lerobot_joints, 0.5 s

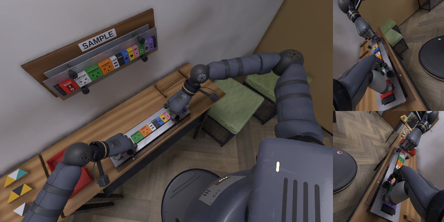R joints 99 47 -101 112 117 -53 -41, 434 -84 68, 0 0 -100, -10 100 0, 27, tips 15 17 125, 15 76 125, 6 43 74, -10 41 66, -22 39 60. L joints 82 70 -81 122 110 -62 -38, 406 192 67, 0 0 -100, -10 100 0, 27, tips 15 -18 124, 15 -77 126, 6 -43 74, -10 -40 66, -22 -39 59. Torso joints 545. Base. Camera 181 132 711, 41 -25 -88, -54 -84 -2
{"right_j1.pos": 98.7, "right_j2.pos": 47.3, "right_j3.pos": -101.2, "right_j4.pos": 112.0, "right_j5.pos": 116.9, "right_j6.pos": -53.2, "right_j7.pos": -40.6, "right_grip.pos": 29, "right_thumb_x.pos": 15.0, "right_thumb_y.pos": 17.5, "right_thumb_z.pos": 124.5, "right_index_x.pos": 15.0, "right_index_y.pos": 76.2, "right_index_z.pos": 125.2, "right_middle_x.pos": 6.3, "right_middle_y.pos": 43.5, "right_middle_z.pos": 74.0, "right_ring_x.pos": -10.0, "right_ring_y.pos": 40.6, "right_ring_z.pos": 65.9, "right_little_x.pos": -21.7, "right_little_y.pos": 39.5, "right_little_z.pos": 59.5, "left_j1.pos": 81.9, "left_j2.pos": 69.6, "left_j3.pos": -81.3, "left_j4.pos": 121.6, "left_j5.pos": 109.6, "left_j6.pos": -61.8, "left_j7.pos": -37.5, "left_grip.pos": 28, "left_thumb_x.pos": 14.9, "left_thumb_y.pos": -17.9, "left_thumb_z.pos": 124.3, "left_index_x.pos": 15.3, "left_index_y.pos": -76.9, "left_index_z.pos": 125.7, "left_middle_x.pos": 6.1, "left_middle_y.pos": -43.2, "left_middle_z.pos": 74.0, "left_ring_x.pos": -10.2, "left_ring_y.pos": -39.9, "left_ring_z.pos": 66.2, "left_little_x.pos": -21.8, "left_little_y.pos": -38.8, "left_little_z.pos": 59.4, "t1.pos": 545.3, "forward.pos": 0.0, "left.pos": 0.0, "turn_left.pos": 0.0}

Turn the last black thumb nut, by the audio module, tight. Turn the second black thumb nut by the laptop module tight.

{"right_j1.pos": 95.0, "right_j2.pos": 42.9, "right_j3.pos": -97.1, "right_j4.pos": 105.7, "right_j5.pos": 123.0, "right_j6.pos": -62.7, "right_j7.pos": -57.4, "right_grip.pos": 0, "right_thumb_x.pos": 17.1, "right_thumb_y.pos": 45.6, "right_thumb_z.pos": 117.0, "right_index_x.pos": 18.0, "right_index_y.pos": 49.4, "right_index_z.pos": 117.7, "right_middle_x.pos": 6.3, "right_middle_y.pos": 43.5, "right_middle_z.pos": 71.5, "right_ring_x.pos": -10.0, "right_ring_y.pos": 40.6, "right_ring_z.pos": 63.4, "right_little_x.pos": -20.7, "right_little_y.pos": 39.5, "right_little_z.pos": 57.5, "left_j1.pos": 82.3, "left_j2.pos": 71.9, "left_j3.pos": -82.4, "left_j4.pos": 128.0, "left_j5.pos": 96.6, "left_j6.pos": -55.6, "left_j7.pos": -14.0, "left_grip.pos": 4, "left_thumb_x.pos": 15.4, "left_thumb_y.pos": -30.2, "left_thumb_z.pos": 121.8, "left_index_x.pos": 16.0, "left_index_y.pos": -63.3, "left_index_z.pos": 123.2, "left_middle_x.pos": 6.1, "left_middle_y.pos": -43.2, "left_middle_z.pos": 73.0, "left_ring_x.pos": -10.2, "left_ring_y.pos": -40.4, "left_ring_z.pos": 65.2, "left_little_x.pos": -21.1, "left_little_y.pos": -39.3, "left_little_z.pos": 58.5, "t1.pos": 545.3, "forward.pos": 0.1, "left.pos": 0.0, "turn_left.pos": 0.0}
